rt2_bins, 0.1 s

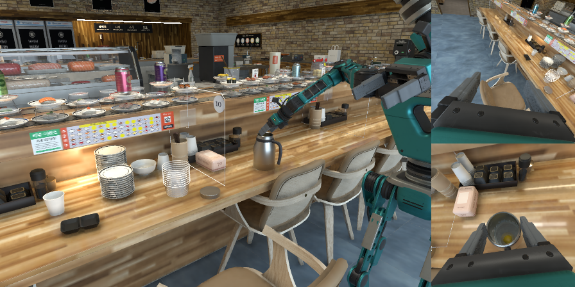R 109 -659 916, 10 -69 -72, -99 -14 0, 71. L 484 12 1212, 78 -42 -47, -47 -88 0, 94. Camera 1142 335 1325, -56 -77 -32, -81 59 -1

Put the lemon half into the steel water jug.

0 128 128 128 128 128 128 63 128 128 128 128 128 128 0
